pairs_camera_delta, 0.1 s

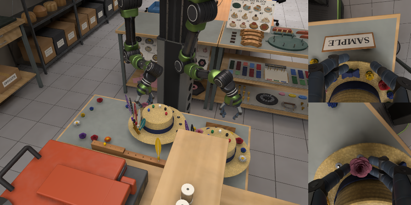R -57 11 1561, 1 78 62, 87 -31 38, 32, tips 0 -25 145, 12 24 147, -12 24 146. L 419 73 1433, 1 78 62, 88 29 -38, 40, tips 0 29 146, 12 -28 146, -12 -28 146. Base. Camera 1086, -1 -78 -62

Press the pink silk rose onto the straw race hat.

R: position x=+0 y=+12 z=+11 grip=-15 thumb thumb_x=+0 thumb_y=+15 thumb_z=-5 index index_x=+0 index_y=-14 index_z=-4 middle middle_x=+0 middle_y=-12 middle_z=-4 | L: position x=+0 y=+0 z=+0 grip=-1 thumb thumb_x=+0 thumb_y=+0 thumb_z=+0 index index_x=+0 index_y=+0 index_z=+0 middle middle_x=+0 middle_y=+0 middle_z=+0 | base forward=+0 left=+0 turn_left=+0.0
